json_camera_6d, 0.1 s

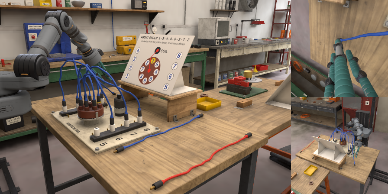R -243 -112 1499, 42 70 58, 10 60 -80, 33. Base. Camera 446, -1 -96 -29
{"arm": {"position": [-0.243, -0.112, 1.499], "rotation": [0.902, -0.391, -0.183, 0.097, 0.596, -0.797], "gripper": 0.033}, "base": [0.000, 0.000, 0.000]}

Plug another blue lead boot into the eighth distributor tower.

{"arm": {"position": [-0.242, -0.112, 1.499], "rotation": [0.900, -0.394, -0.184, 0.101, 0.601, -0.793], "gripper": 0.033}, "base": [0.000, 0.000, 0.000]}
